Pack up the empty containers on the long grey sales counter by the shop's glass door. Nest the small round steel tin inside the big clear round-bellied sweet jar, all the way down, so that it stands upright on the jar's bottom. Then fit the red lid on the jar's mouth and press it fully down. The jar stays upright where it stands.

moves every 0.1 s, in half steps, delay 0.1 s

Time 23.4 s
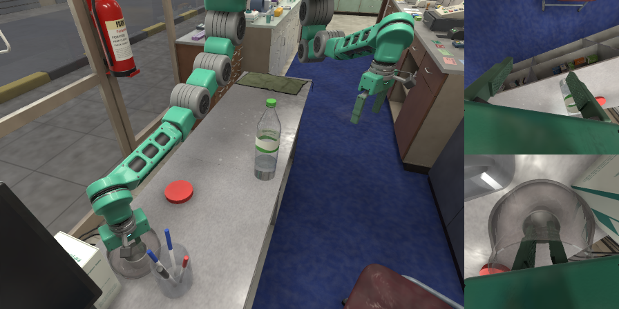C538 R428673352500600500420500440021e464595438 L604609437500600500419500442104e592577525

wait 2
R500478500
R500452500
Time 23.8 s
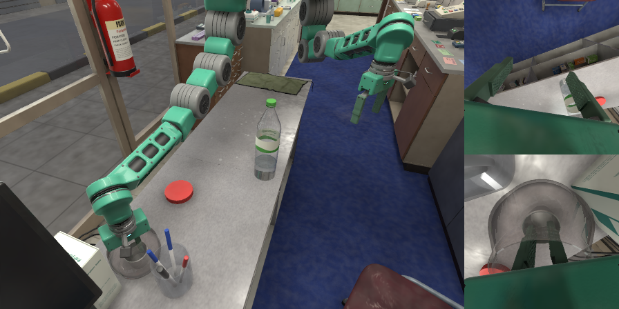C538 R428673352500600500420500440021e464595438 L604609437500600500419500442104e592577525

R500422500
R502406501
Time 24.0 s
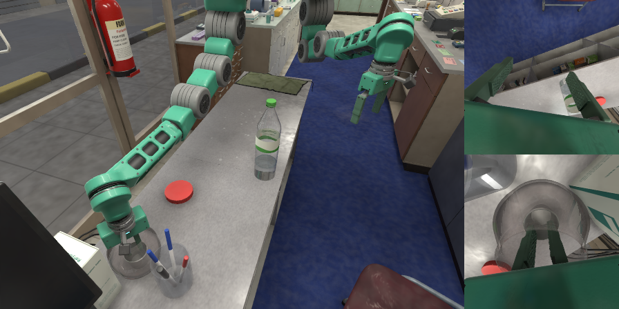C538 R428668352500600500420500439021e464595439 L604609437500600500419500442104e592577525

R501394507
R503394520502500501540
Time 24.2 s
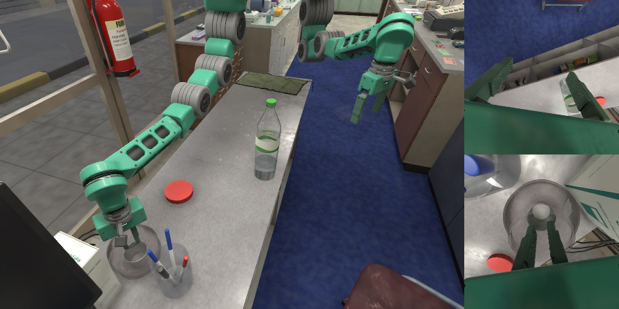C538 R428659352500600499420499440021e464594440 L604609437500600500419500442104e592577525

R510422553503500499540
R517454585501500498540
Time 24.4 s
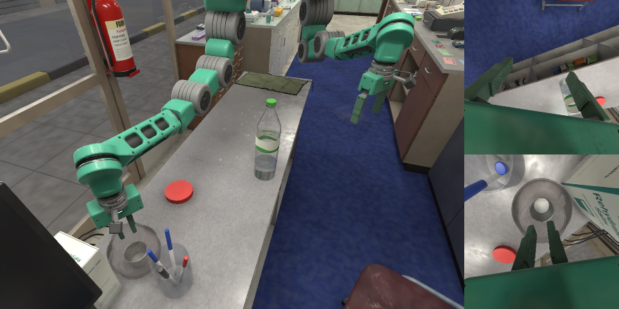C538 R428648353499600499420499439021e465593441 L604609437500600500419500442104e592577525

R520484609501500498540
R520498614503500499540
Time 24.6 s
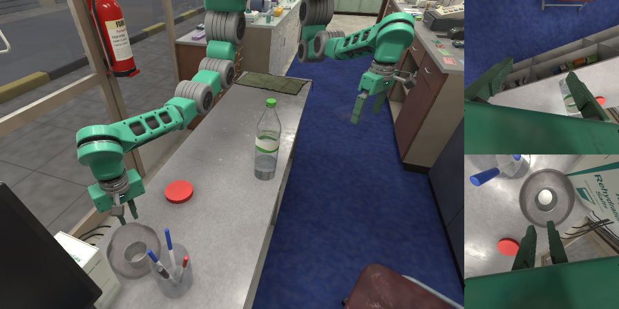C538 R429643361500600499420499439021e467597447 L604609436500600500419500442104e592577525

R520506614503500499540
R519512611503500499540
